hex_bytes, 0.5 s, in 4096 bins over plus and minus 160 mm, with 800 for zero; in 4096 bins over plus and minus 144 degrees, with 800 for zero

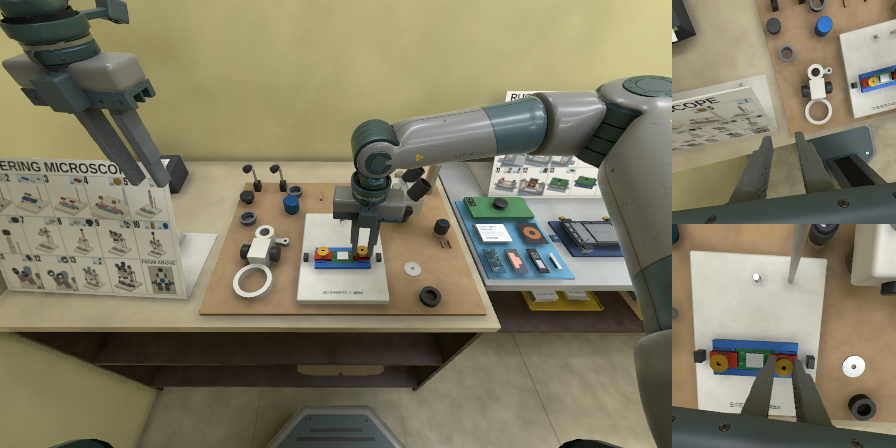R 61 484 358, 0 100 0, 100 0 -9, 23. L -296 259 333, 0 100 0, 99 0 -11, 32. Base. Head 0 48. Camera 559, 0 74 67, 100 0 0

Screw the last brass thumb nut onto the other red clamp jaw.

802805802801801B09E32800800800800800800BF3800800800800800
